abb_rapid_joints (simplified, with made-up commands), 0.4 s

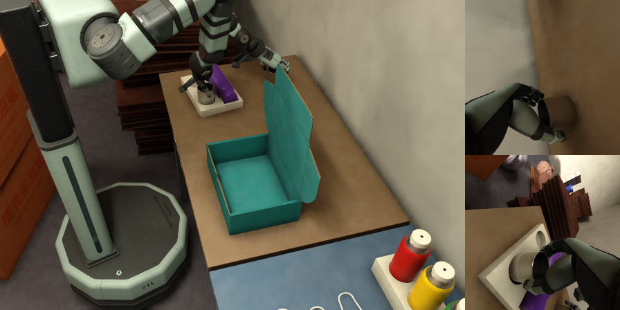R joints 118 1 15 126 -23 28 -95, 385 -27 812, 31 -3 -95, 10 99 0, 51, tips 12 8 105, 20 71 105, 6 72 105, -8 35 50. L joints 94 -15 19 53 6 6 -65, 672 -23 789, 46 27 -84, -51 86 0, 70, tips 13 1 105, 17 -82 106, 3 -80 105, -11 -81 102. Torso joints 715. Base. Camera -126 -1094 1673, 36 61 -71, 87 -50 1
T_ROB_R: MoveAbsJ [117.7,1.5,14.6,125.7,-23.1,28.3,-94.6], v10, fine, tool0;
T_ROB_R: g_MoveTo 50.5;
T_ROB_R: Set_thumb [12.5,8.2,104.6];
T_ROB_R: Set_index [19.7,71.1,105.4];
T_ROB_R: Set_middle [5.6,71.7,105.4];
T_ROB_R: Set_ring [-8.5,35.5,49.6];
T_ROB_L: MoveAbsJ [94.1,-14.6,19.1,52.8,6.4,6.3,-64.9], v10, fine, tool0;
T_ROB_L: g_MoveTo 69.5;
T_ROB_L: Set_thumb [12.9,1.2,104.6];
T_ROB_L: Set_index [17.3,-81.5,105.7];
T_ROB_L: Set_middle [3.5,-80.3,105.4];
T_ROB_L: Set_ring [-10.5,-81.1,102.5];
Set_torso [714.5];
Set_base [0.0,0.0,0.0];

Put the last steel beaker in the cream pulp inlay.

T_ROB_R: MoveAbsJ [113.3,1.2,14.0,123.1,-24.2,29.6,-96.6], v60, fine, tool0;
T_ROB_R: g_MoveTo 36.1;
T_ROB_R: Set_thumb [13.5,14.2,104.6];
T_ROB_R: Set_index [19.0,67.5,105.4];
T_ROB_R: Set_middle [5.7,67.9,104.5];
T_ROB_R: Set_ring [-8.5,35.0,49.9];
T_ROB_L: MoveAbsJ [93.1,-14.6,18.8,51.6,6.1,6.1,-65.1], v20, fine, tool0;
T_ROB_L: g_MoveTo 52.8;
T_ROB_L: Set_thumb [12.8,-7.4,104.5];
T_ROB_L: Set_index [17.3,-73.3,105.8];
T_ROB_L: Set_middle [3.5,-70.7,105.4];
T_ROB_L: Set_ring [-10.5,-72.2,102.5];
